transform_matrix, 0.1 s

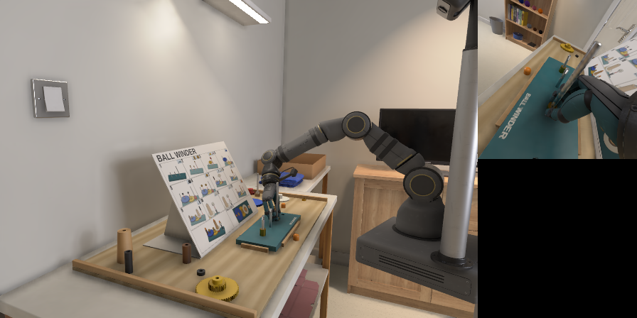R 416 267 41, -35 -6 -94, -20 98 1, 11, tips 13 25 105, 20 49 105, 5 48 104. Base. Camera -215 1056 391, 71 -69 -15, -70 -72 1
matrix: -0.916 -0.197 -0.348 0.416 -0.186 0.980 -0.064 0.267 0.354 0.006 -0.935 0.041; gripper: 0.011; thumb: 0.013 0.025 0.105; index: 0.020 0.049 0.105; middle: 0.005 0.048 0.104
base: 0.000 0.000 0.000

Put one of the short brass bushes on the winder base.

matrix: -0.915 -0.197 -0.351 0.415 -0.184 0.980 -0.070 0.266 0.358 0.001 -0.934 0.041; gripper: 0.012; thumb: 0.014 0.025 0.105; index: 0.020 0.050 0.105; middle: 0.005 0.049 0.105
